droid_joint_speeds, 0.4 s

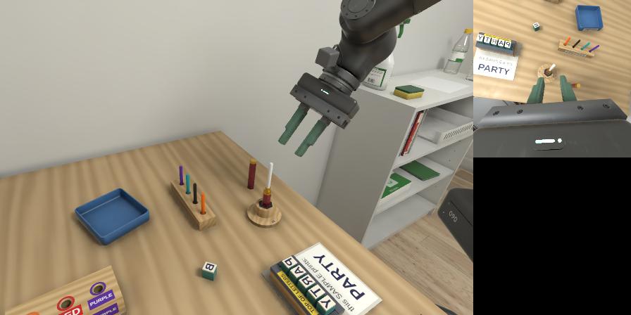R joints 10 28 100 41 32 84, 539 -53 164, 47 28 -84, 76 -61 23, 30. Torso joints 442. Camera 615 427 414, 5 -85 -52, -99 -9 6

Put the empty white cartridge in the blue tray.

[0.14, 0.21, 0.00, 1.01, -0.10, -0.11, 0.73, 0.000]
